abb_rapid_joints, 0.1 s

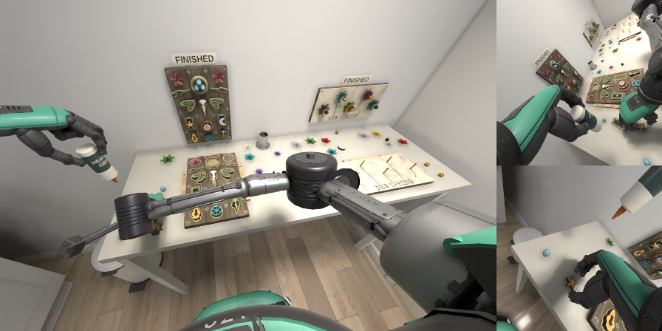R joints 69 -1 -92 95 30 -80 76, 372 199 37, -1 1 -100, 92 40 -1, 37, tips 15 21 125, 24 73 126, 6 73 125, -10 40 66, -21 39 59. L joints 51 85 -35 116 112 -58 -27, 444 263 251, 11 -15 -98, -60 77 -19, 28, tips 15 -26 125, 24 -68 125, 6 -68 125, -10 -43 56, -22 -42 51. Torso joints 302. Base. Head -12 42. Camera 111 -17 498, 68 -15 -72, -21 -98 1
T_ROB_R: MoveAbsJ [69.1,-0.7,-91.9,95.5,30.0,-79.9,75.9], vmax, fine, tool0;
T_ROB_R: g_MoveTo 36.5;
T_ROB_R: Set_thumb [15.1,21.2,124.8];
T_ROB_R: Set_index [23.8,72.9,125.7];
T_ROB_R: Set_middle [6.2,72.6,125.3];
T_ROB_R: Set_ring [-9.6,40.5,66.2];
T_ROB_R: Set_little [-21.0,39.4,59.4];
T_ROB_L: MoveAbsJ [51.2,85.3,-35.4,115.6,112.2,-58.5,-26.6], vmax, fine, tool0;
T_ROB_L: g_MoveTo 27.6;
T_ROB_L: Set_thumb [15.4,-25.6,124.6];
T_ROB_L: Set_index [24.0,-68.0,125.5];
T_ROB_L: Set_middle [6.3,-68.4,125.3];
T_ROB_L: Set_ring [-9.9,-43.0,55.5];
T_ROB_L: Set_little [-21.7,-41.7,51.0];
Set_torso [301.7];
Set_base [0.0,0.0,0.0];
Set_head [-12.0,42.1];

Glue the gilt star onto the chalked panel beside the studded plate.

T_ROB_R: MoveAbsJ [69.0,-0.9,-92.0,95.1,29.8,-79.7,75.9], vmax, fine, tool0;
T_ROB_R: g_MoveTo 36.3;
T_ROB_R: Set_index [23.7,73.1,125.6];
T_ROB_R: Set_middle [6.2,72.7,125.2];
T_ROB_R: Set_ring [-9.7,40.6,66.2];
T_ROB_R: Set_little [-21.5,39.5,59.5];
T_ROB_L: g_MoveTo 12.9;
T_ROB_L: Set_thumb [15.7,-34.5,122.6];
T_ROB_L: Set_index [23.1,-64.8,124.8];
T_ROB_L: Set_middle [6.3,-64.0,124.0];
T_ROB_L: Set_ring [-10.0,-43.2,55.1];
T_ROB_L: Set_little [-21.1,-40.8,51.8];
Set_base [-0.1,0.1,0.0];
Set_head [-12.0,42.0];
